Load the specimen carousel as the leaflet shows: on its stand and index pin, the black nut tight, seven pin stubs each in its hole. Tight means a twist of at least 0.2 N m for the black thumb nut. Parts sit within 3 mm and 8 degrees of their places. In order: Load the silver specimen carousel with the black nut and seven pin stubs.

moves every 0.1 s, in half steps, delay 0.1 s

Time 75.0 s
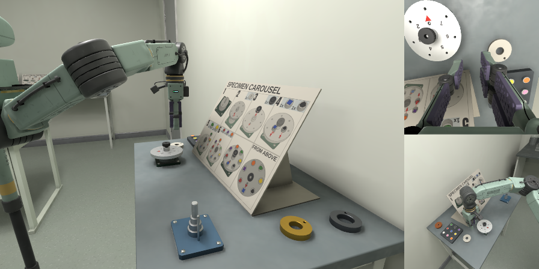C517 R478547453498600499484500599027e448498367

R570502583502482498500e531514596
R572502581502482498500e527516600
R571510577502482498500e521518601
R569522573502482498500
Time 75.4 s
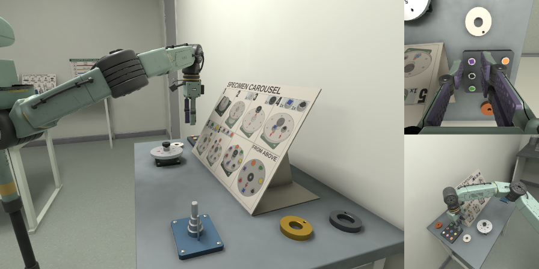C517 R492547470497600500471500596027e455501387

R556542558500486498500
R541566543
R524570522
R511560509502500496500
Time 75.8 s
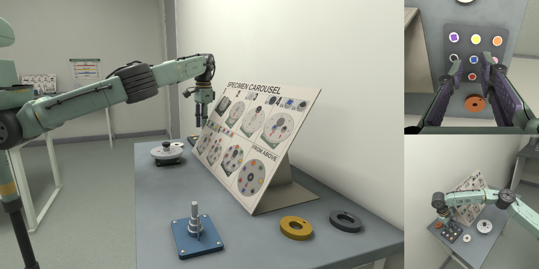C517 R502554480497600499464500593027e458508404

R502534502
hold
hold
hold
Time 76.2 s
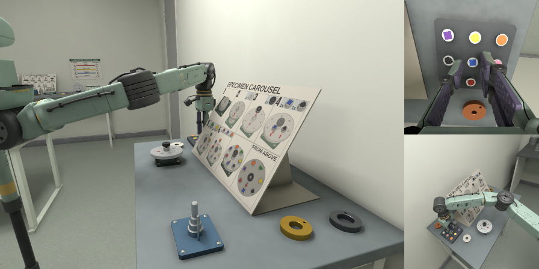C517 R503563481499600500464500593027e459512404

R500510500e500498498
R500520502502500498500
R500526500
R500522500
R500512500
